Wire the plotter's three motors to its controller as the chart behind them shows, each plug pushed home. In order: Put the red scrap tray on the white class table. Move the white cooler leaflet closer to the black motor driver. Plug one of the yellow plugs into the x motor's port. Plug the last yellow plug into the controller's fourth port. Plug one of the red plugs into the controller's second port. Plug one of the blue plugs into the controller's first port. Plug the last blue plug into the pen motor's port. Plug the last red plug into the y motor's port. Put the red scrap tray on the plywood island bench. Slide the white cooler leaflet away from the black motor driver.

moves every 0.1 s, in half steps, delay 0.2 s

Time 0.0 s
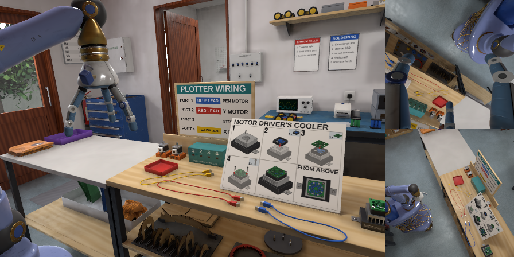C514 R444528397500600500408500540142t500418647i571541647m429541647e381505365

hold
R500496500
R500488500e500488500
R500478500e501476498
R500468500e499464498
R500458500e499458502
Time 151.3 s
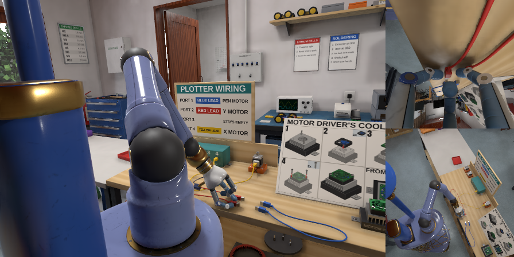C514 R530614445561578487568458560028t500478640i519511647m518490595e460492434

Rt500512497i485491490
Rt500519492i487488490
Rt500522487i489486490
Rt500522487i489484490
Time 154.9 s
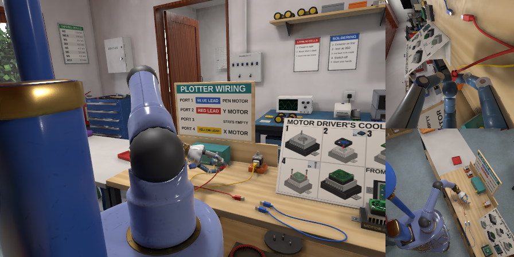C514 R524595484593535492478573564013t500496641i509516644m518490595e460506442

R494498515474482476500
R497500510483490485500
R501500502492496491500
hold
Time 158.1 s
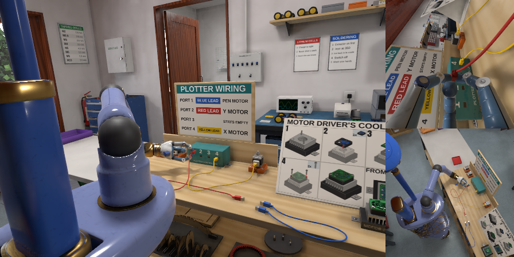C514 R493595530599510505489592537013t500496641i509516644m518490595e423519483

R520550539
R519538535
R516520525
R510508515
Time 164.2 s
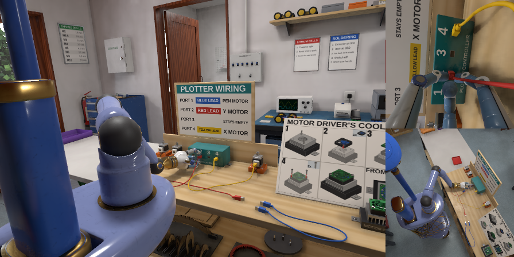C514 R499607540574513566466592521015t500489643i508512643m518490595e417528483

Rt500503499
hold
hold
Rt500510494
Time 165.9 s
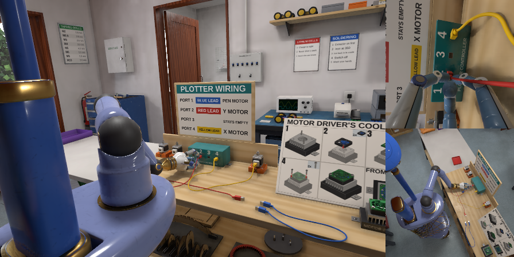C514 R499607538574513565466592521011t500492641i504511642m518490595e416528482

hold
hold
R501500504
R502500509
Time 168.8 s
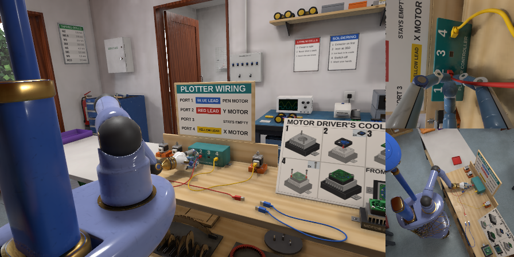C514 R498607539574513566466592521010t500493640i505510641m518490595e416528482

Rt500491499i511501505
R501500498t500495499i505501504
Rt500499500i501500503
Rt500502500i499500501
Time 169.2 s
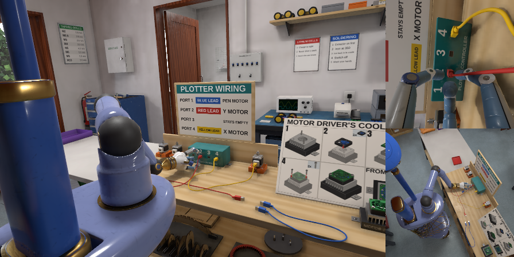C514 R498607539574513566466592521027t500478640i519511644m518490595e416528482

hold
hold
R495498503501506504500
R488498505504514509500
R481494509508526517500
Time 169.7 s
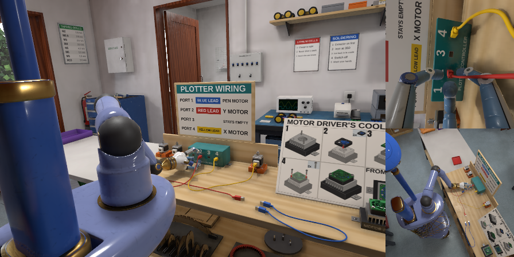C514 R498607539574513566466592521028t500478640i520512646m518490595e416528482

R475492514508536523500
R475488514509544527500
R478484512509548527500
R481480509506550529500
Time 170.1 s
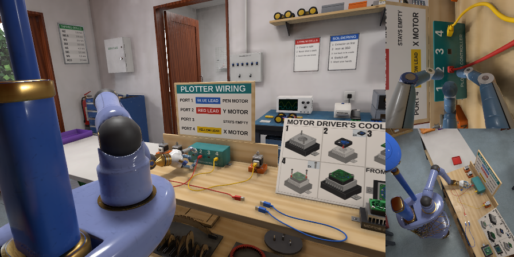C514 R495607540583519553460586531028t500478640i520512646m518490595e417522482

R485478508506550529500
R487478509505548526500
R490480507504544524500
R493484504503534518500
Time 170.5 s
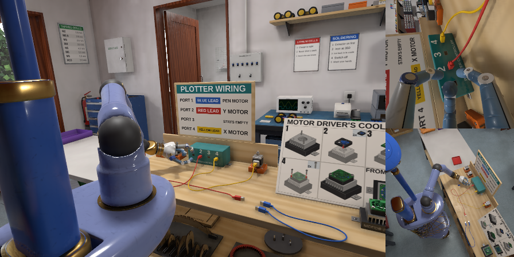C514 R490603542591534523458575551028t500478640i520512646m518490595e425514482

R497490503503522511500
R499494502
hold
hold
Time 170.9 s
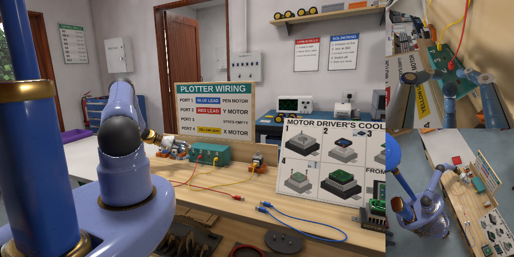C514 R488600542589546502463569563028t500478640i520512646m518490595e432513484

hold
R500500500
hold
R507498496
R519494491499498502500
R540488482496496505500
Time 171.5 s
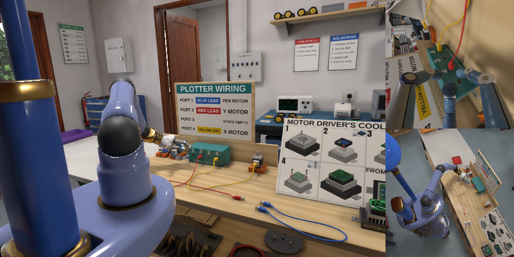C514 R488600542588547501463568563028t500478640i520512646m518490595e433513484

R563480470493494510500
R578476460492490512500
R583478451492488514500
R580484444491488518500
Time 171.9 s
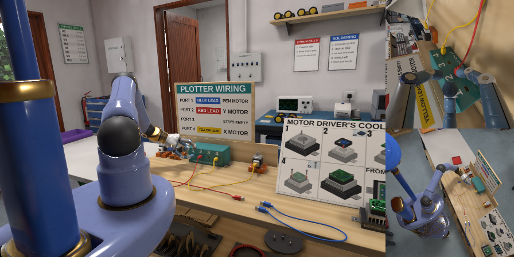C514 R498597538586551503458568559028t500478640i520512646m518490595e439503481

R579488435490488520500
R570492428492488523500
R564496422492486527500
R558502414495484532500
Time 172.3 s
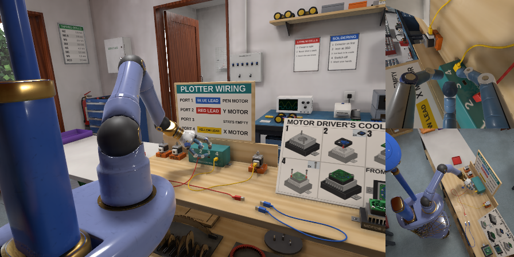C514 R514595526578562507444565550028t500478640i520512646m518490595e449489474

R547506409496482536500
R534510408499478541500
R524512407503474547500
R519512412509470550500
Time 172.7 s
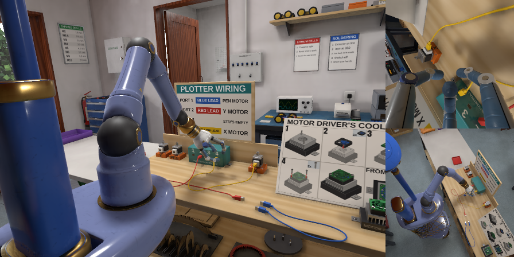C514 R524596510563576513427554542028t500478640i520512646m518490595e458480466

R514508423513468549500
R519502433517466549500
R528494439520462547500
R544488440519460543500
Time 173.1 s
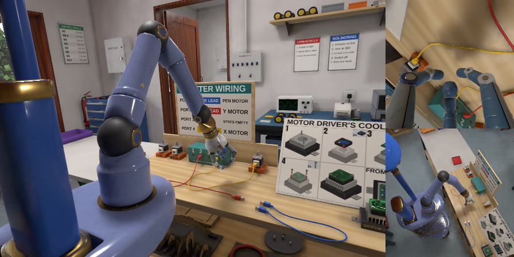C514 R527598493530591528406523526028t500478640i520512646m518490595e472472452

R559486438516460538500
R569488432514460533500
R573492427509464527500
R569498424504466524500
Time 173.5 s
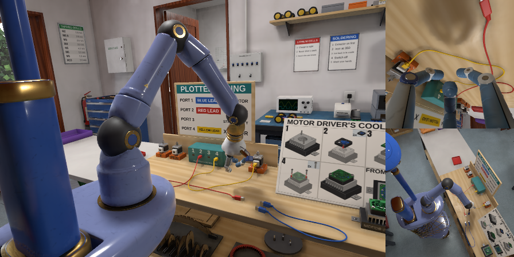C514 R533595481492590543400491500028t500478640i520512646m518490595e489475445

R564504420500468521500
R561508417499470518500
R555512418495472517500
R549518416493472519500
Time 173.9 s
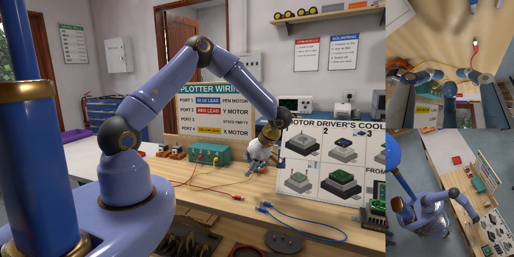C514 R547594465465584541407474475028t500478640i520512646m518490595e507488441

R542522418493474519500
R532530430494478515500
R523540448495482511500
R513542470496490507500
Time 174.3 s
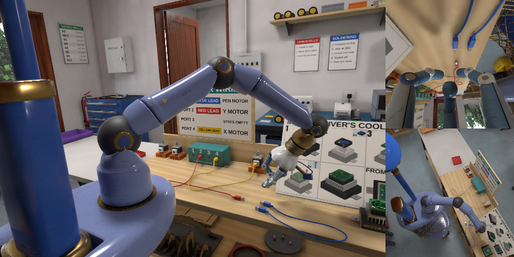C514 R558597445445579528419459457028t500478640i520512646m518490595e524508433

R505536489
R501524498
hold
hold
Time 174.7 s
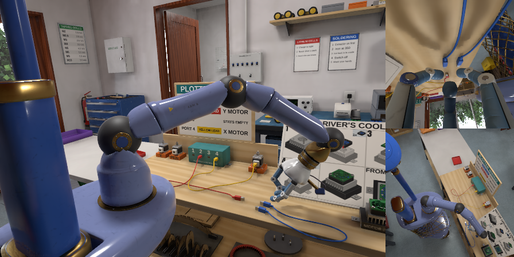C514 R560605439440577522424455453028t500478640i520512646m518490595e527517431

hold
R491508508501500498500
R483518516502500499500
R478526521502502499500
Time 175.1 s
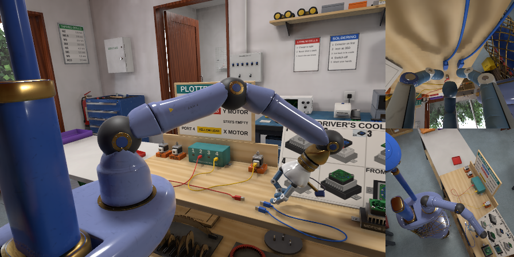C514 R560606439440577522424455453028t500478640i520512646m518490595e527517431

R478530521502502499500
R484526514
R491520510
hold
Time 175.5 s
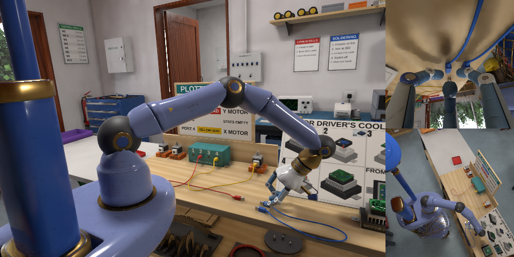C514 R556611443441577524423456453028t500478640i520512646m518490595e526516434

hold
R500500500501500498500
hold
hold
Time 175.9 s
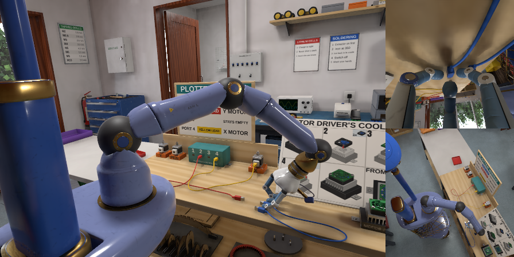C514 R555613444441577524423456453028t500478640i520512646m518490595e526517435

R499498496
R500498492
hold
R501500496
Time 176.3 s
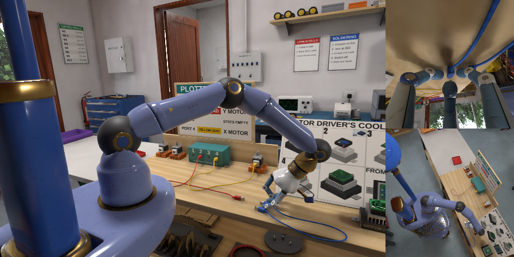C514 R555613444442578525423457453028t500478640i520512646m518490595e526517435

hold
R500500500
hold
Rt500512499i492495501
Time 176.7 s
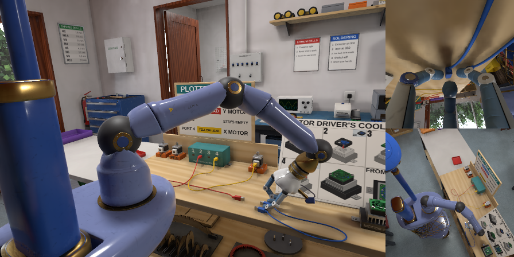C514 R555613443442578525423457453028t500478640i520512646m518490595e526517434

Rt500514500i485491493
Rt500515499i484491492
Rt500510499i485491491
Rt500515494i486489490
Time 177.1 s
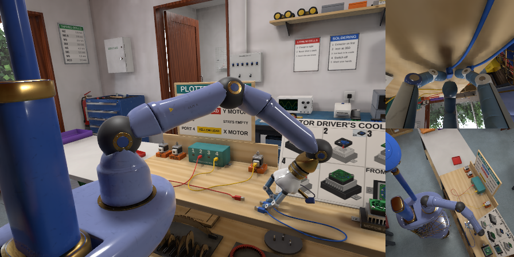C514 R555613443442578525423457453016t500488641i512508645m518490595e526517434

Rt500520488i488487490
Rt500520488
hold
Rt500514490
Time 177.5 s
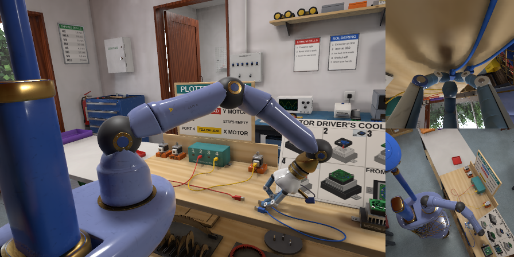C514 R555613443442578525423457453013t500493641i510513644m518490595e526517434

Rt500510493
hold
hold
hold
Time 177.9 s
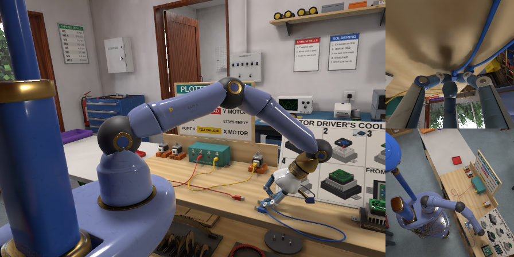C514 R555613443442578525423457453013t500496641i510516644m518490595e526517434

hold
hold
hold
hold
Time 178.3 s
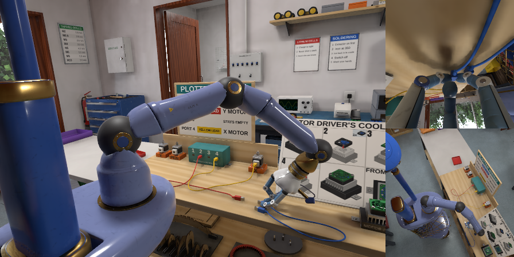C514 R555613443442578525423457453013t500496641i510515644m518490595e526517434

hold
R500490500
R499478502
R495464509501502498500
R493452519502506494500
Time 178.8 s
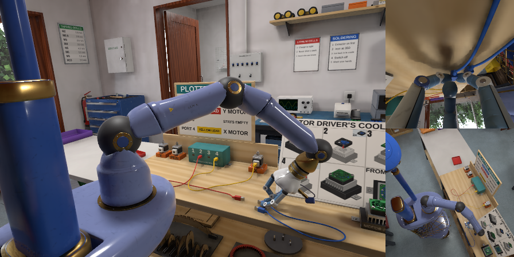C514 R555613443442578525423457453013t500496640i510515644m518490595e526516434

R485444537503510488500
R478444556504514485500
R472452571505518481500
R466462578504522478500
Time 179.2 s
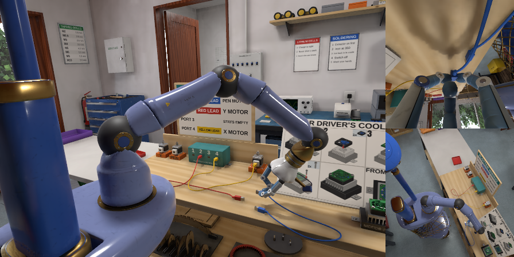C514 R553604448447580528419461456013t500496641i510515644m518490595e521506437

R456472581502524478500
R449478583503526476500
R445486582500530471500
R443492577497532468500
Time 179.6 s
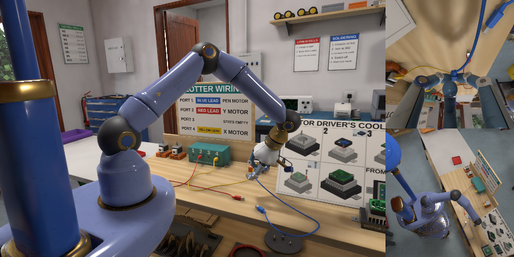C514 R546596464464586537408476468013t500496641i510515644m518490595e507489442

R444498572491534464500
R449504562488536461500
R459506555485536456500
R472504548483534451500
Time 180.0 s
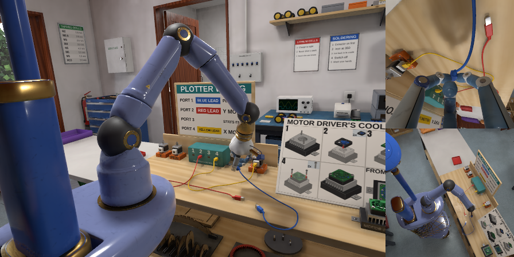C514 R535595480494592539400497491013t500496641i510515644m518490595e488475446

R484498549483532449500
R493494554486530446500e412522562
R494488565489526445500e406538573
R490482578491522443500
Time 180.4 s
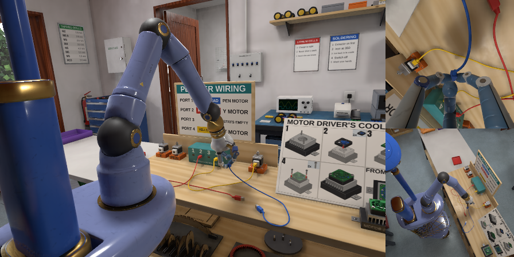C514 R530596490533591525406530513013t500496640i510515644m518490595e470471452

R478482583493520444500
R469482589499518446500
R456486589502514449500
R444492586504510455500
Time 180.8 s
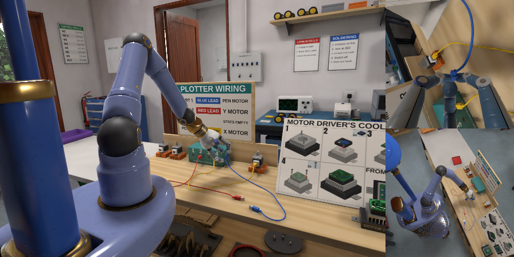C514 R529592504568572510428565525013t500496640i511515644m518490595e453480466

R438500578507506462500
R437506567509504467500
R439510555508502471500
R441512546507502477500
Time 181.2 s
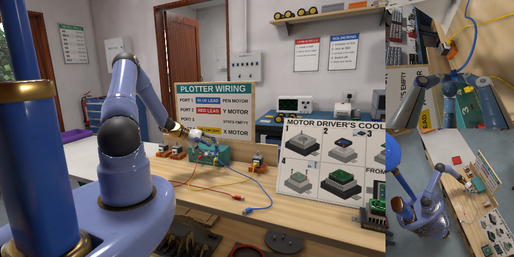C514 R519589520588547505454583531013t500496640i511515644m518490595e439494476

R443514538507502481500
R445516534507500481500
R442518529507500483500
R441520525508500486500
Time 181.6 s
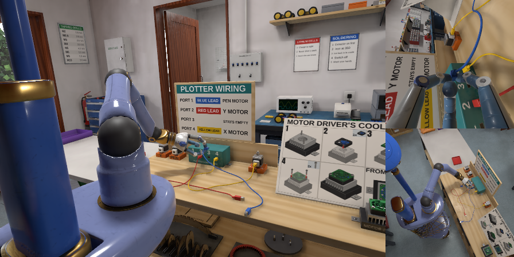C514 R507591530595531504469588537013t500496640i511515644m518490595e429507481

R443522519508500488500
R444524515508500488500
R446526516506500487500
R455528518505500489500
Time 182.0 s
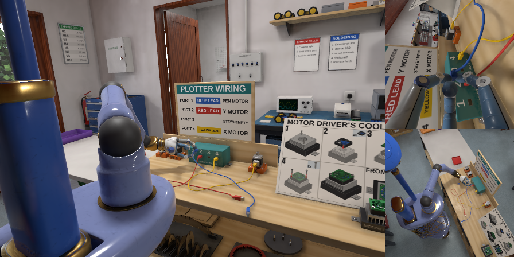C514 R495595535598520505479589542013t500496640i511515644m518490595e422518483

R474532524504500493500
R494536527
R509534527501498498500
R515526527
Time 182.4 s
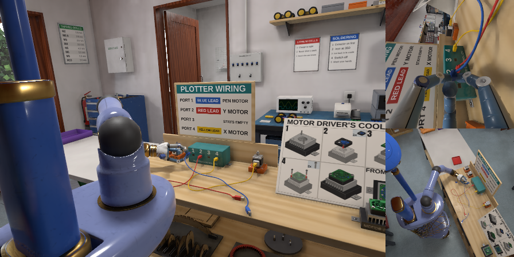C514 R485601539599513505486588545013t500496640i510515644m518490595e418531484

R513514520
R509506513
R503502505
hold
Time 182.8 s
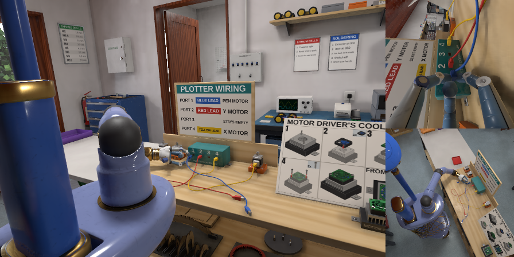C514 R488606545599512506487588545013t500496640i510515644m518490595e422540485

hold
hold
R503500503
R507500504
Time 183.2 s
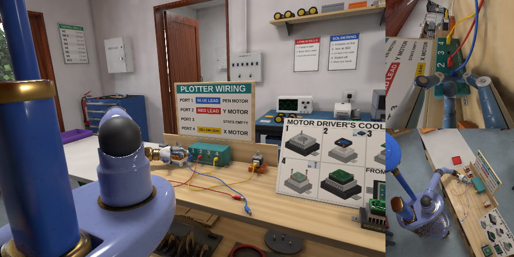C514 R488607545599512506487588545013t500496640i510515644m518490595e422540485

R509500507
R506498508
hold
R501500502
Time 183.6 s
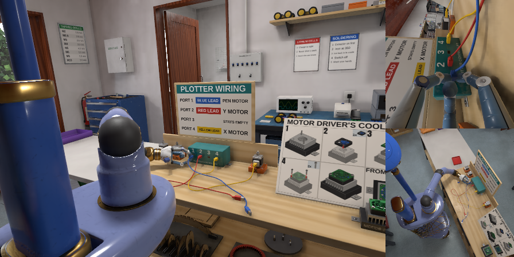C514 R489607547599512506487588545013t500496641i510515644m518490595e423541486

hold
hold
hold
R502500501
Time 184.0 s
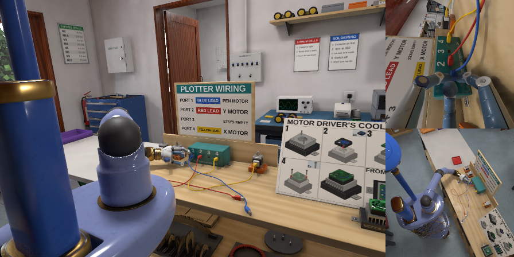C514 R489607547599512506487588545013t500496641i510515644m518490595e424542486

R503500503
R505500505
R506500508
R508500509
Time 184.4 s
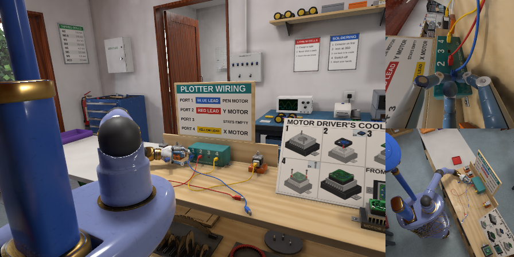C514 R489607547599512506487588545013t500495641i510515644m518490595e424542486

R509500507
hold
R505500504
hold
